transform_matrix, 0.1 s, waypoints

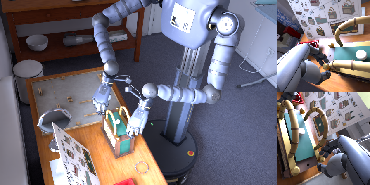R 553 -76 147, 0 0 -100, 93 36 0, 21, tips 15 29 124, 24 65 126, 6 65 126, -10 40 66, -22 39 59. L 549 124 148, 0 0 -100, -96 -27 0, 21, tips 15 -29 124, 24 -65 126, 7 -65 125, -10 -40 66, -21 -39 60. Base. Camera 1247 684 1202, -58 -46 -67, -68 73 9
right matrix: -0.364 0.931 0.003 0.553 0.931 0.364 -0.002 -0.076 -0.003 0.002 -1.000 0.147; gripper: 0.021; thumb: 0.015 0.029 0.124; index: 0.024 0.065 0.126; middle: 0.006 0.065 0.126; ring: -0.010 0.040 0.066; little: -0.022 0.039 0.059
left matrix: 0.266 -0.964 0.001 0.549 -0.964 -0.266 -0.001 0.124 0.001 0.000 -1.000 0.148; gripper: 0.021; thumb: 0.015 -0.029 0.124; index: 0.024 -0.065 0.126; middle: 0.007 -0.065 0.125; ring: -0.010 -0.040 0.066; little: -0.021 -0.039 0.060
base: 0.000 0.000 0.000

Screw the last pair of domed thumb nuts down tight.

right matrix: -0.357 0.934 0.002 0.553 0.934 0.357 0.002 -0.075 0.001 0.002 -1.000 0.148; gripper: 0.012; thumb: 0.015 0.033 0.124; index: 0.024 0.059 0.126; middle: 0.006 0.059 0.126
left matrix: 0.260 -0.966 -0.006 0.549 -0.966 -0.260 -0.004 0.124 0.002 0.006 -1.000 0.147; gripper: 0.011; thumb: 0.015 -0.034 0.124; index: 0.023 -0.059 0.126; middle: 0.007 -0.060 0.125; ring: -0.010 -0.040 0.065
